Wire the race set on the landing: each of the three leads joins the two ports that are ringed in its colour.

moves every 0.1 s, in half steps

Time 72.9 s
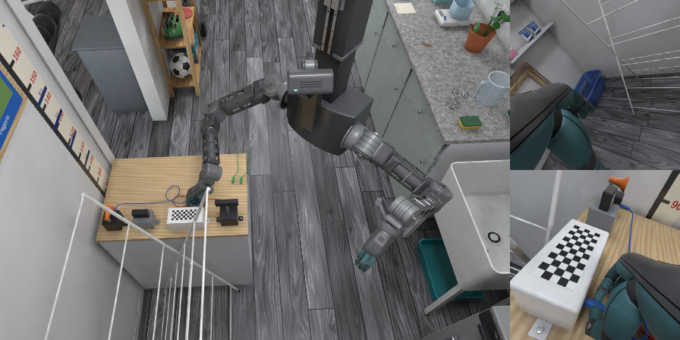C557 R425871447511595471401511500000t517537606i519556608m507545563r490543556e444823551 L594809365500600500568500573096t515512623i521394624m504394625r487393622e671812423

R498498490497496500500t505528479m500500499e496492502
R497500495497494500500
R495500496
hold
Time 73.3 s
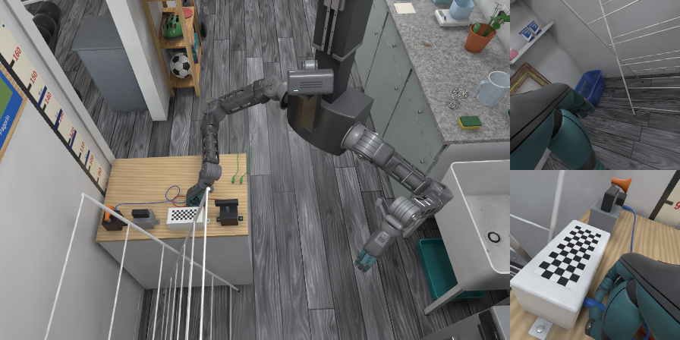C557 R425871447511595470401511497000t517536606i519556608m507545562r490543556e444821553 L594808364500600500568500573096t515512623i521394624m504394625r487393622e671812423

hold
hold
R496502502501498498500
R494504508
R495506509501498498500
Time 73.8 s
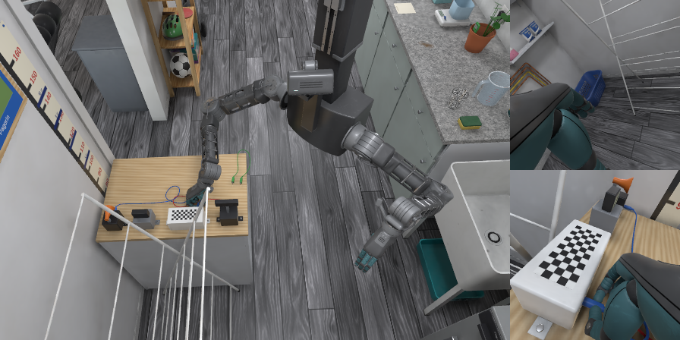C557 R425871447512595470401512496000t517536606i519556608m507545562r490543556e444821554 L594808364500600500568500573096t515512623i521394624m504394625r487393622e671812423

hold
R496504502503502500500
R498502496503504500500
hold
